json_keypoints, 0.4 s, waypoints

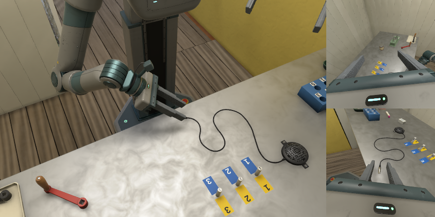R 412 -93 45, 35 71 -61, 90 -44 1, 45. L 548 53 448, 52 -69 -51, -80 -60 -1, 128. Camera 911 -367 767, -57 24 -78, 39 92 -1
{"right": {"points": [369.4, -177.8, 119.0, 382.5, -78.6, 45.1, 441.2, -107.7, 45.5]}, "left": {"points": [485.2, 135.3, 509.0, 488.4, 8.4, 447.5, 606.7, 97.3, 448.3]}}

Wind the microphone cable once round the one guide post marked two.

{"right": {"points": [370.7, -178.8, 90.1, 383.1, -79.4, 16.4, 441.8, -108.4, 16.2]}, "left": {"points": [485.1, 135.3, 508.9, 488.3, 8.5, 447.4, 606.7, 97.4, 448.5]}}
